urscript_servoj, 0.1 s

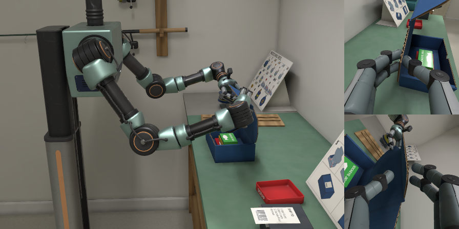R joints 28 14 83 95 -83 -43, 594 -102 241, 19 98 -10, 44 0 90, 27, tips 0 -21 146, 12 24 147, -12 20 147. L joints 31 17 74 84 -86 18, 626 156 177, 25 -91 -34, -97 -26 -2, 0, tips 0 8 145, 12 -5 147, -12 -8 146. Torso joints 753. Base. Camera 319 -1524 664, 1 95 -31, 100 -2 -2
servoj([0.4826, 0.2425, 1.4477, 1.6516, -1.4555, -0.7472]) # right
rq_move(201) # right
set_thumb([0.000, -0.021, 0.146]) # right
set_index([0.012, 0.024, 0.147]) # right
set_middle([-0.012, 0.020, 0.147]) # right
servoj([0.5479, 0.3054, 1.2953, 1.4611, -1.4970, 0.3058]) # left
rq_move(255) # left
set_thumb([0.000, 0.008, 0.145]) # left
set_index([0.012, -0.005, 0.147]) # left
set_middle([-0.012, -0.008, 0.146]) # left
set_torso([0.753])
set_base([0.000, 0.000, 0.0000])

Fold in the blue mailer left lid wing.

servoj([0.4839, 0.3160, 1.4436, 1.7211, -1.4736, -0.6855]) # right
rq_move(204) # right
set_thumb([0.000, -0.022, 0.146]) # right
set_index([0.012, 0.022, 0.147]) # right
set_middle([-0.012, 0.020, 0.146]) # right
servoj([0.5461, 0.3046, 1.3004, 1.4596, -1.4966, 0.3089]) # left
set_thumb([0.000, -0.010, 0.136]) # left
set_index([0.012, 0.008, 0.140]) # left
set_middle([-0.012, 0.007, 0.139]) # left
set_base([0.000, 0.000, 0.0004])
